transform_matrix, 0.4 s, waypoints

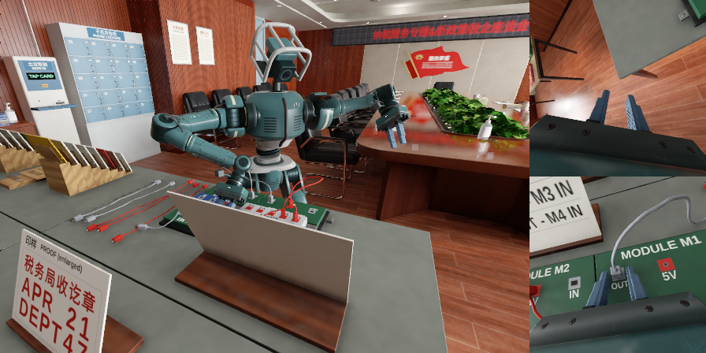R 421 -343 48, 49 -50 -71, -71 -71 1, 30. L 472 309 268, 63 -11 -77, -78 -10 -62, 30. Base. Camera 1173 -426 512, -88 28 -38, 31 95 -1
right matrix: 0.506 -0.707 0.494 0.421 -0.501 -0.707 -0.499 -0.343 0.702 0.005 -0.712 0.048; gripper: 0.030
left matrix: 0.009 -0.779 0.627 0.472 -0.988 -0.102 -0.113 0.309 0.152 -0.619 -0.770 0.268; gripper: 0.030
base: 0.000 0.000 0.000

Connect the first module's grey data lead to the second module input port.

right matrix: 0.501 -0.704 0.503 0.415 -0.497 -0.710 -0.499 -0.338 0.708 0.000 -0.706 0.059
